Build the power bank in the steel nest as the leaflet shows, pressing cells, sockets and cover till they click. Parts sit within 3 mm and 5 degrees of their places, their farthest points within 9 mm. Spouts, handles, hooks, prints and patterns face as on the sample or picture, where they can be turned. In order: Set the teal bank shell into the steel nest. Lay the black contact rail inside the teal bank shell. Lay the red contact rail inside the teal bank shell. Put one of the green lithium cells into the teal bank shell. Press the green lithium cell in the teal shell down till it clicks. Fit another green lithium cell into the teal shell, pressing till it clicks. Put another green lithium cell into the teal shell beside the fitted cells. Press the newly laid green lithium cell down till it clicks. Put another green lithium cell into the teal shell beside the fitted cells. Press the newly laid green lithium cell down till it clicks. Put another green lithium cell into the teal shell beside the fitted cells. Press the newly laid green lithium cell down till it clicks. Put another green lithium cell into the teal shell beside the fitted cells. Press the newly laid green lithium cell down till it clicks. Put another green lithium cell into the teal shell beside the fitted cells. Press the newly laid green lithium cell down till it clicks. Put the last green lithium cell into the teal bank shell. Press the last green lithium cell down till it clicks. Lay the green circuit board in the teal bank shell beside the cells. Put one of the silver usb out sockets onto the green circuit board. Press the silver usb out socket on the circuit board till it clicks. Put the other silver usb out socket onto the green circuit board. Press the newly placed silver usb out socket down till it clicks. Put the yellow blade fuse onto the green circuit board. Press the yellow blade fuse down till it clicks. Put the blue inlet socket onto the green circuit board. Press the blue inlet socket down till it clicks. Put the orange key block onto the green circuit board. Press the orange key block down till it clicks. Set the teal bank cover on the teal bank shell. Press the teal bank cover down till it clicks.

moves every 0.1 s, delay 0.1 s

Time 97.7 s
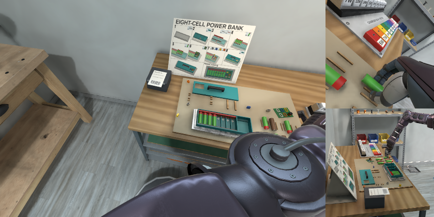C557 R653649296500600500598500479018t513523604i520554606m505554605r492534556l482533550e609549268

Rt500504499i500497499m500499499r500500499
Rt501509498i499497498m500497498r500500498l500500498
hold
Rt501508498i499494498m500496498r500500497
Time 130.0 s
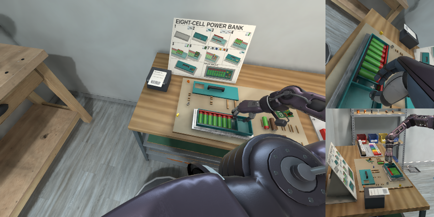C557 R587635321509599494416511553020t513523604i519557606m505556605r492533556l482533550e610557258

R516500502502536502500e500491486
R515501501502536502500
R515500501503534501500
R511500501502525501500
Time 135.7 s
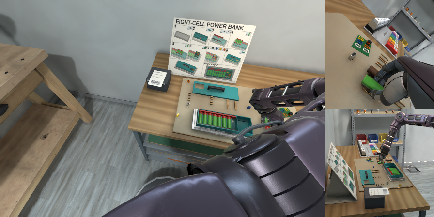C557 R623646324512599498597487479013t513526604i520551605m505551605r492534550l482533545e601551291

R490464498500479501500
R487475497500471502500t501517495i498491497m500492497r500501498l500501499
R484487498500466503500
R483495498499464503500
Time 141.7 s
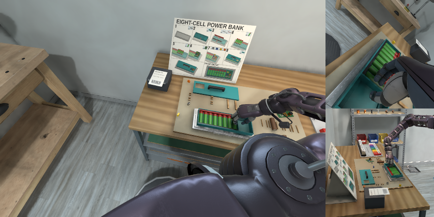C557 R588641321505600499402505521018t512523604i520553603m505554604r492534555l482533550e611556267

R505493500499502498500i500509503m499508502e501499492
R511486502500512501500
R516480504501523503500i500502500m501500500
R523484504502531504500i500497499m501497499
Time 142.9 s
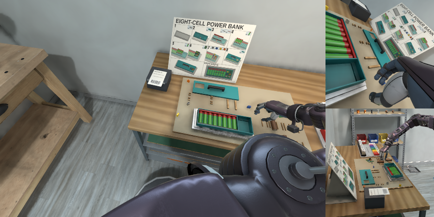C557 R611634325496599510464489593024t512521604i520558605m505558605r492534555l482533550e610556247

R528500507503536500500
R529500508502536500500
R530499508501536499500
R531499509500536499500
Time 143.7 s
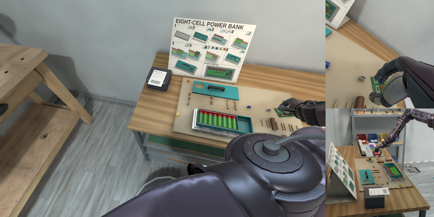C557 R636634331508599512557485581024t512521604i520558605m505558605r492534555l482533550e608541267

R532500510496534504500
R532500510496533504500
R532500509497533505500
R529506508499530505500
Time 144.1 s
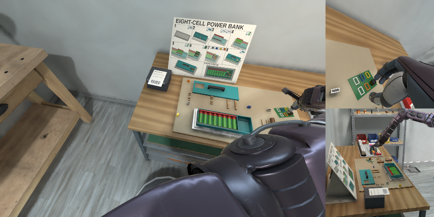C557 R650634334507600503589493546024t512521604i520558605m505558605r492534555l482533550e604541283

R525515507500527505500
R516520505500519504500
R506520503
R500513501
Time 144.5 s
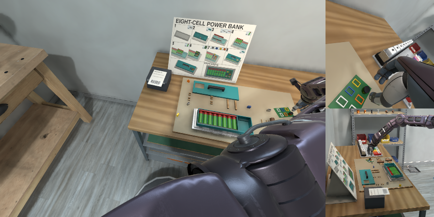C557 R660639336500600500599500511024t512521604i520558605m505558605r492534555l482533550e601556291

hold
R498500499
hold
hold
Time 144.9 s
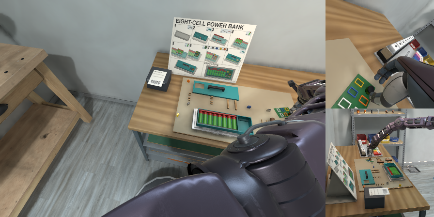C557 R661642337500600500600500510024t512521604i520558605m505558605r492534555l482533550e600560292

hold
R498499500
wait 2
R497504499500501500500
R497510499
R497513499
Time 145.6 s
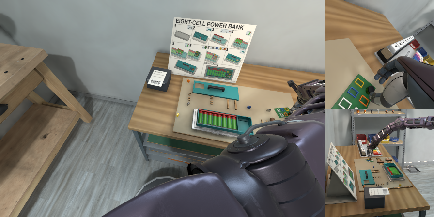C557 R661643337500600500600500509024t512521604i520558605m505558605r492534555l482533550e599561292

R498511500
R498506499
hold
R498500499
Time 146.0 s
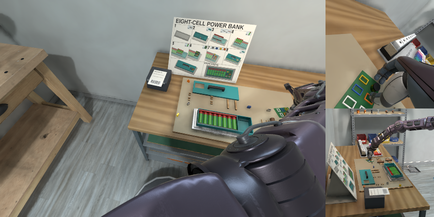C557 R661647337500600500600500509024t512521604i520558605m505558605r492534555l482533550e598565293

hold
hold
Rt501500500
Rt501504500i500494500m500495500
hold
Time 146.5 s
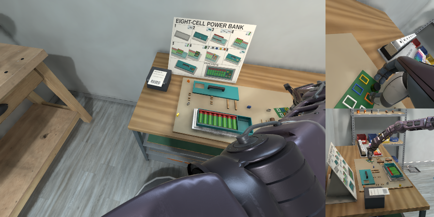C557 R661648337500600500600500509024t512521604i520558605m505558605r492534555l482533550e598566293

Rt500504500i500494500m500495500
Rt500504500i500494500m500495500
Rt500499500i500494500m500495500
Ri500494500m500495500
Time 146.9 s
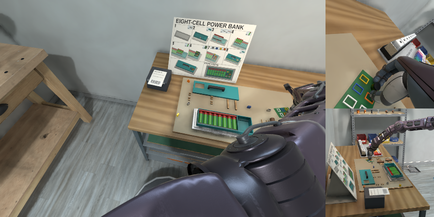C557 R661648337500600500600500509015t512524604i520551606m505552605r492534555l482533550e598566293

Rt500505499i499497499m500499499
Rt501513497i499497498m500498498r500500498l500500499
Rt502520494i498495497m499496497l500500498
R498499499t502517495i498493497m499494497r500500497
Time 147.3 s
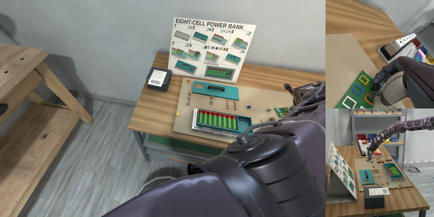C557 R661648337500600500600500509013t512523605i520549606m505550605r492534555l482533550e598566293

Rt502512496i499493497l501500498
Rr500500498l501500498
Rr500500498
Rt502514496m500495498r500500498l500500498
R498494499
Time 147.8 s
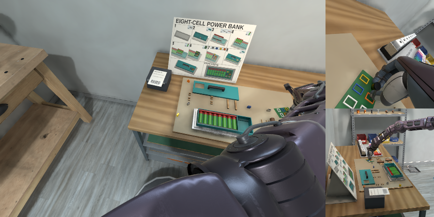C557 R661648337500600500600500509012t512524604i521549605m505549605r492534551l483533547e598566293

R498485499i498493498r500500498l500500498
R494473499500498499500t502515496r500500498
R486461497500493499500i498493498m500495498l500501498
R473460494500485499500t501511497r499501499
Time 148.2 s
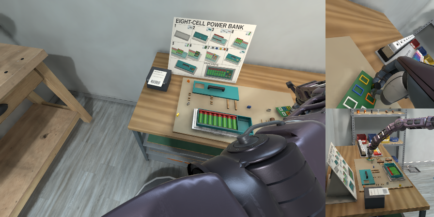C557 R660643337500600500600500509008t513528604i520548605m505549604r492534549l483533545e600559292

R458471490500476498500t501512496i498492497m500493497
R446485487501470498500t501513496l500501499
R439495486501467499500r500501499e505469475
R438500486501466500500e507482472
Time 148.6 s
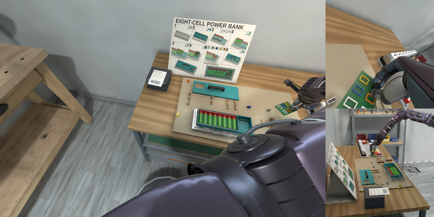C557 R646631334504600501593496537008t512528604i520548605m505549605r491534548l482534543e603538283

R439501487501466500500e508491470
R440501486501466500500e507496472
R440500486502466499500e505498477
R441500487502466499500e504500481
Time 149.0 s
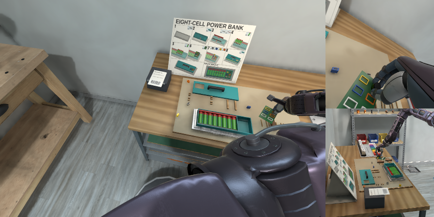C557 R623631328504600504567494574008t512528604i520548605m505549605r492535547l482534543e606533272

R443500488501468500500e504503482
R454502490501473500500e504506486
R469506493501482500500
R483507496500490500500
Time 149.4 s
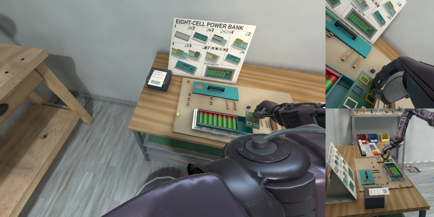C557 R601632323502600508527491596008t512528604i520548605m505549605r492535547l482534543e608534264

R492505499
hold
hold
hold
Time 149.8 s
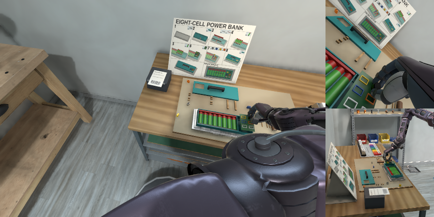C557 R598634323502600508522491597008t512528604i520548605m505549605r492535547l482534543e608535265

hold
hold
R500500501
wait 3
R499501500501501500500
R498503500502502501500
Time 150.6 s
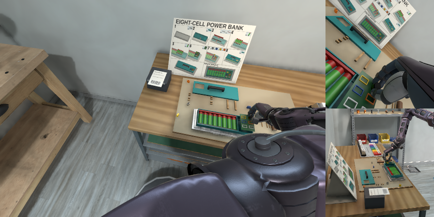C557 R598634323502600508522492597008t512528604i520548605m505549605r492535547l482534543e608535265

R498504500503503501500
R498504500
R499506499501501500500
R499508499
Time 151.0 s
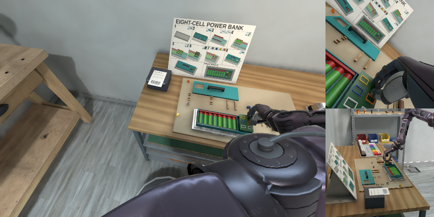C557 R598635323501599511525489596008t512528604i520548605m505549605r492535547l482534543e608537264

R499509499
R498509499
R498510499
R499510499499500500500t500513496r500501499l500501500
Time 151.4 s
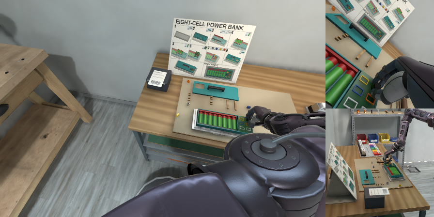C557 R598639322501599512525489596008t512528604i520548605m505549605r492535547l482534543e609540265

R499506500
hold
hold
hold
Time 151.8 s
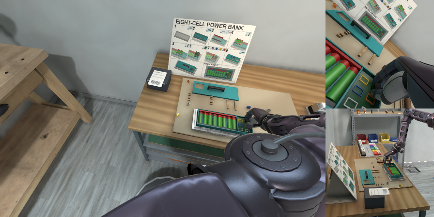C557 R598641322501599511525489596008t512528604i520548605m505549605r492536547l482535542e609542267

hold
Rt500507498i499496499m500497499
Rt501500500i500499500m500499500
Rt500498500i500502500m500502500
Rt500496500i500504500m500504500
